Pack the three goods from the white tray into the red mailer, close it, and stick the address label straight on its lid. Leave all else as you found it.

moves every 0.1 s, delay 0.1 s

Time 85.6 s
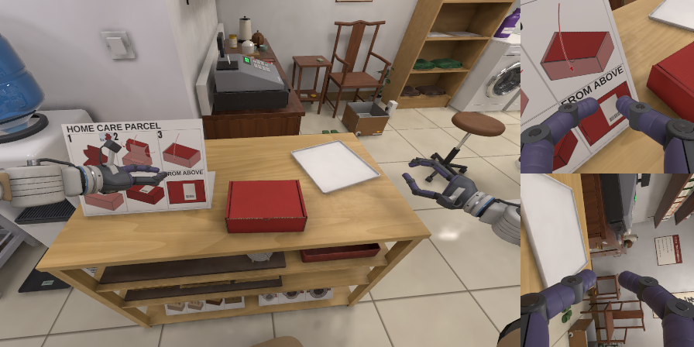C543 R609601362452513587514403522020t500482646i500518647e633547268 L427593350544553572585500448016t500516646i500484647e378567249

B510506576
B510506578
B511506582
B511506581
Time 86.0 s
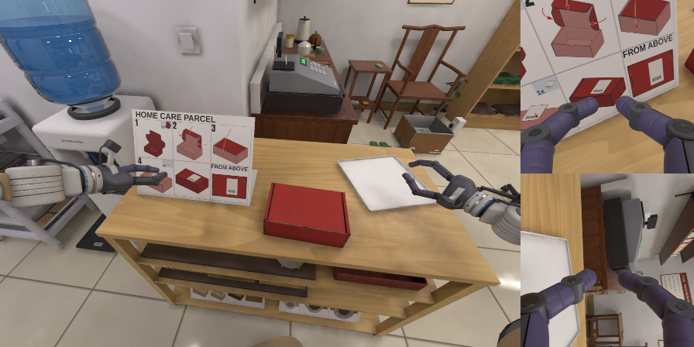C543 R609601361452513587514403522020t500482646i500518647e633547268 L427593350544553572585500448016t500516646i500484647e378567249

B511506582
B511506581
B510506578
B510505573
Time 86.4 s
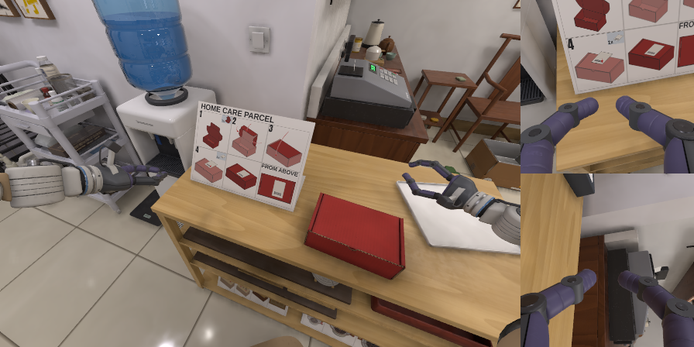C543 R609601361452513587514403522020t500482646i500518647e633547268 L427593350544553572585500447016t500516646i500484647e378567249

B509505571
B508505564
B508504557
B507503551
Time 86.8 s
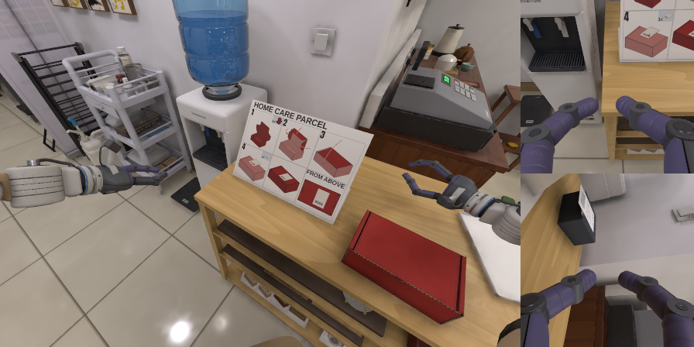C543 R609601361452513587514403522020t500482646i500518647e633547268 L427593350545553572585500447016t500516646i500484647e378567248

B506503542
B505503534
B503502524
B502501515
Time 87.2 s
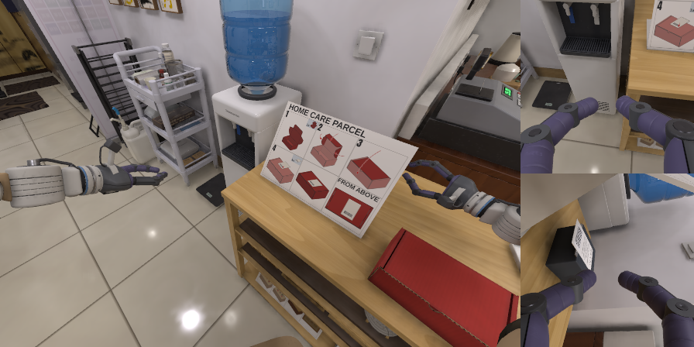C543 R609601361452513587514403522020t500482646i500518647e633547268 L427593350545553572585500447016t500516646i500484647e378567248

hold
hold
hold
hold
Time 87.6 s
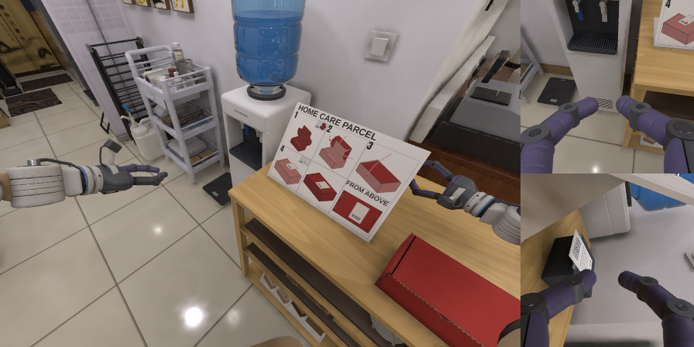C543 R610601361452513587514403522020t500482646i500518647e633548268 L427593350544553572585500447016t500516646i500484647e378567249

R499500498
R502512494
R503525491
R501527497
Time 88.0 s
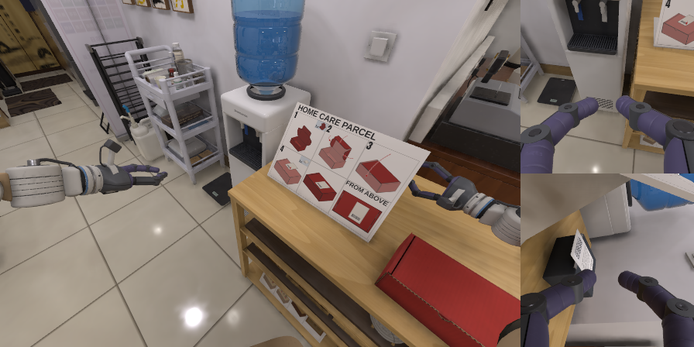C543 R610603361452513587514403522020t500482646i500518647e633550268 L427593350544553572585500447016t500516646i500484647e378567249

R497522504
R497511505
hold
hold
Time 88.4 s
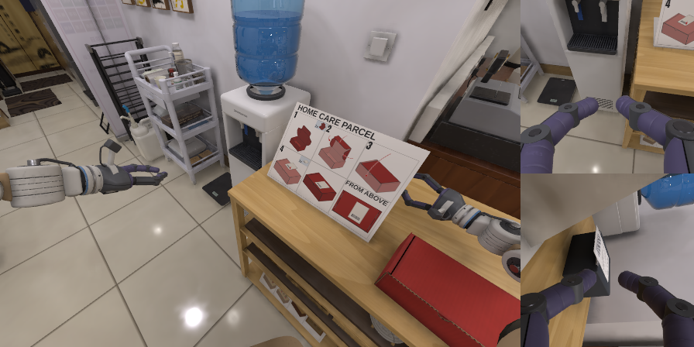C543 R610613361452513587514403522020t500482646i500518647e630561267 L427593350544553572585500447016t500516646i500484647e378567249

R499498498
hold
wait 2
R499497499
hold
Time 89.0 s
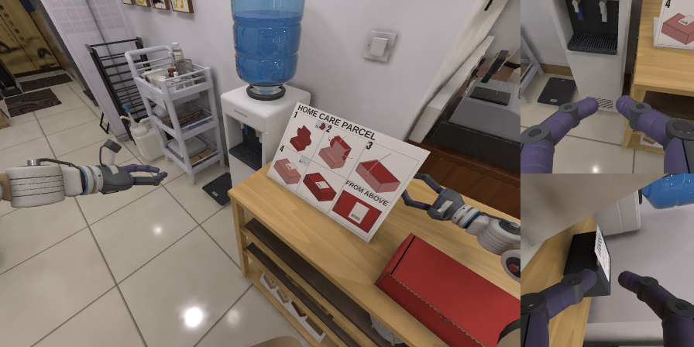C543 R610613361452513587514403522020t500482646i500518647e630560267 L427593350544553572585500447016t500516646i500484647e378567249

hold
hold
R490495505499498498500
R482492513497495496500
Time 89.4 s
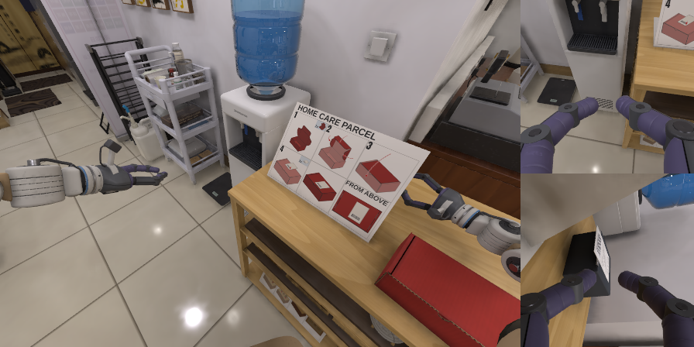C543 R609613362452513587513403522020t500482646i500518647e630560267 L427593350544553572585500447016t500516646i500484647e378567249

R485498525493490493500
R494507533490487490500
R501515533492491493500
R501519526497497498500
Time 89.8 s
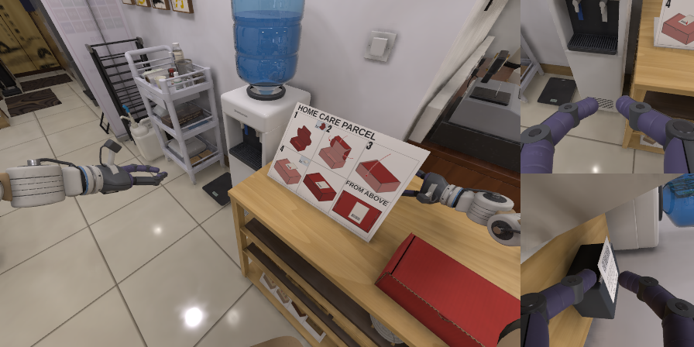C543 R604615374442527577499405532020t500482646i500518647e629559273 L427593350544553572585500448016t500516646i500484647e378567249

R495516511503505504500
R489509498508512507500
R487504496508512508500
R487501500506509506500
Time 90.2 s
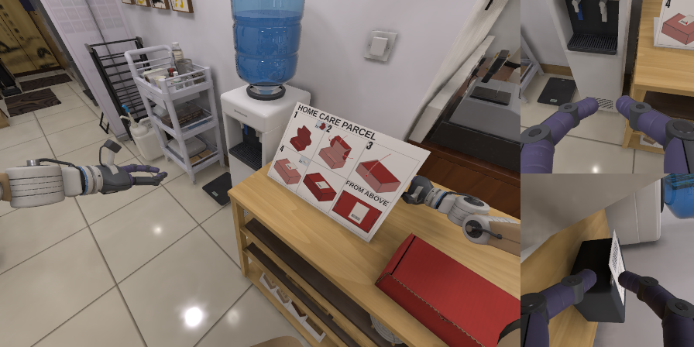C543 R602621378448519583508404527020t500482646i500518647e622570276 L427593349544553572585500447016t500516646i500484647e378567248

R491500502504505503500
R496499500
hold
hold
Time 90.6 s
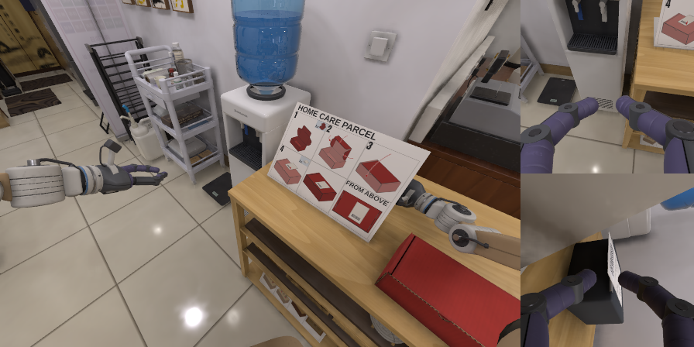C543 R599622379452513587513403522020t500482646i500518647e620575275 L427593350544553572585500447016t500516646i500484647e378567249

hold
R499498499
R497499504
R492500512
R489500518
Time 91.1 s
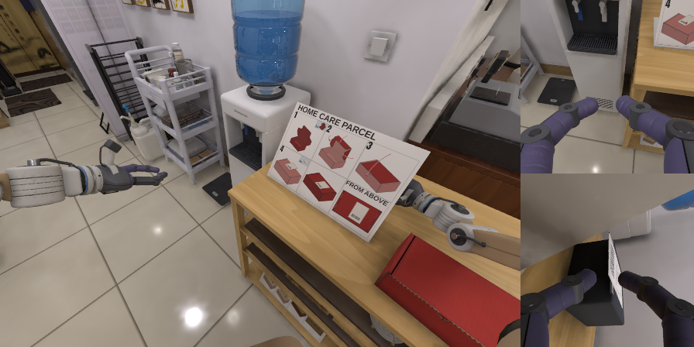C543 R598622381452513587514403522020t500482646i500518647e619575275 L427593350544553572585500447016t500516646i500484647e378567249

R488499520500501500500
R489499519
R490499517
R492498513
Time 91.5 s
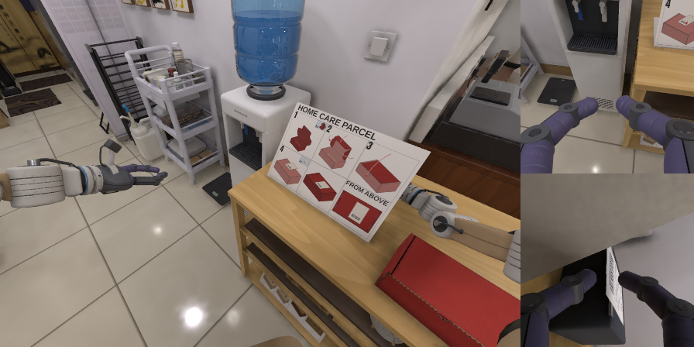C543 R593623389452512587514403521020t500482646i500518647e613578281 L427593350544553572585500447016t500516646i500484647e378567249

hold
hold
hold
hold
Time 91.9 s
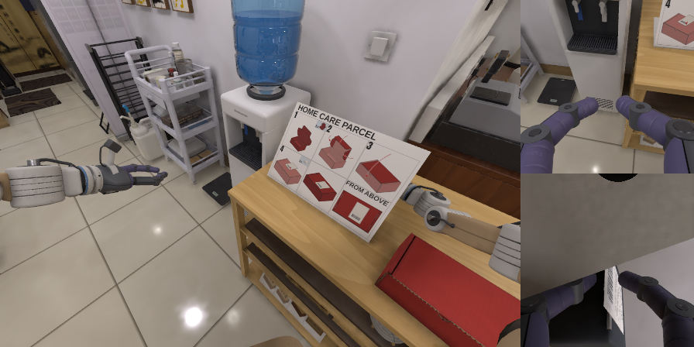C543 R592623392452513587514403521020t500482646i500518647e610579284 L427593349544553572585500447016t500516646i500484647e378567248

Rt500505500i500495500
hold
Rt500505500i500495500
Rt500505500i500495500
Rt500505500i500495500
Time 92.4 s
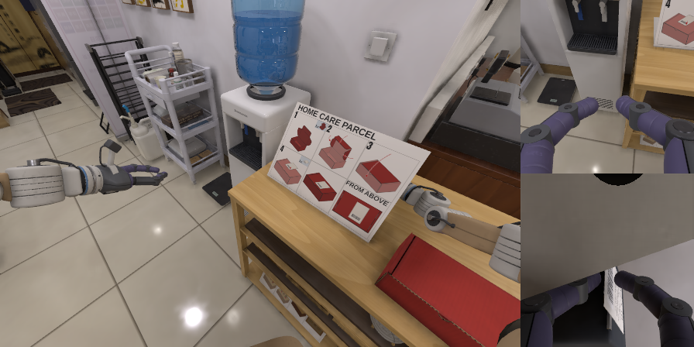C543 R592623392452513587514403522011t500486646i500514647e610579284 L427593350544553572585500447016t500516646i500484647e378567248

Rt500505500i500495500
Rt500505500i500495500
Rt500504500i500495500
Rt500503498i500494497
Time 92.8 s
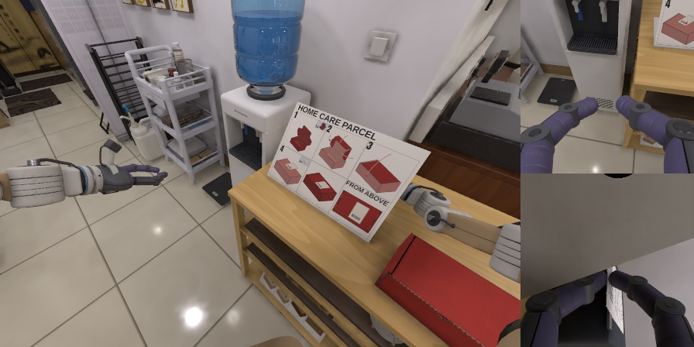C543 R592623392453513587514403522000t500492646i500509647e610579284 L427593350544553572585500447016t500516646i500484647e378567249

R499496499t500507496i500487494
R499494499t500512493i500481489
R500493499i500482491
R500492499t500512494
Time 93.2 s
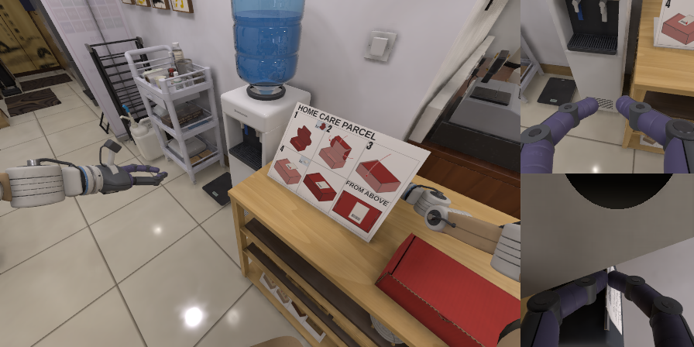C543 R592622392453512587514403521000t500494645i500506646e611578284 L427593349544553572585500447016t500516646i500484647e378567248

R500491499
R500491499
R500490499
R500489499
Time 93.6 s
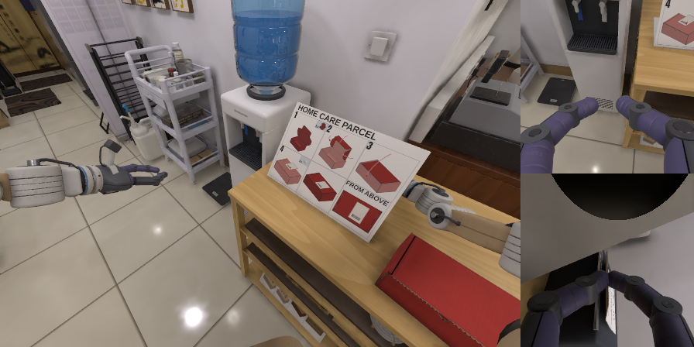C543 R592619392453513587514403522000t500494645i500506646e613577284 L427593349544553572585500447016t500516646i500484647e378567248

R500487498
R500484498
R499478498
R501472499500498500500
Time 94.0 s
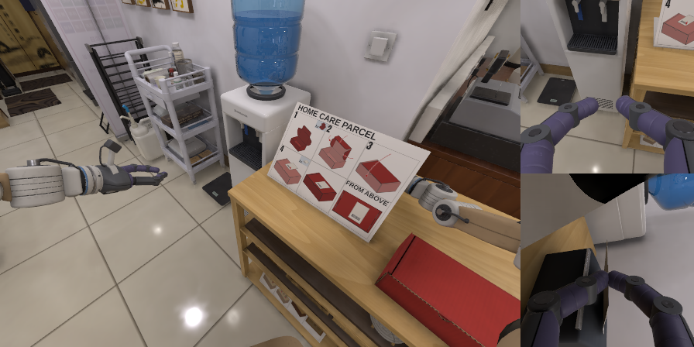C543 R593615393453513587514403522000t500494645i500506646e616573283 L427593349544553572585500447016t500516646i500484647e378567248

R509464504499495500500
R517458509499493500500
R519455510499492501500
R517451509499492501500
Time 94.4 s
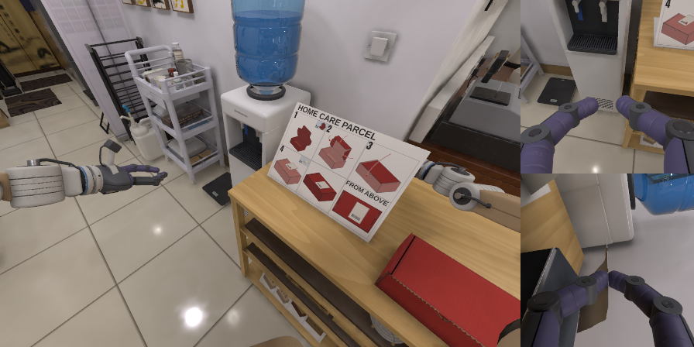C543 R596601395448513584513404523000t500494645i500506646e621565283 L427593350544553572585500447016t500516646i500484647e378567249

R510451506499492501500
R503449503499492501500
R492450500499492501500
R483452496499492500500
